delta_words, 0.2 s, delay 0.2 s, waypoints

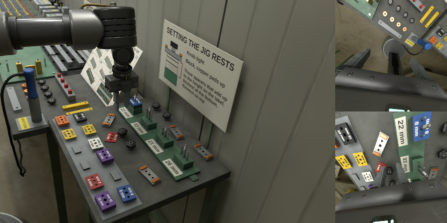R -115 577 933, 0 100 0, 84 0 54, 28. L -630 333 1093, 0 100 0, 79 0 -61, 110. Base. Camera 683, 5 53 84, 100 -10 0

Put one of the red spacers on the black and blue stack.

R left 5 down 10 near 10 ccw 7 L down 1 away 1 tipaway 0 B500500500
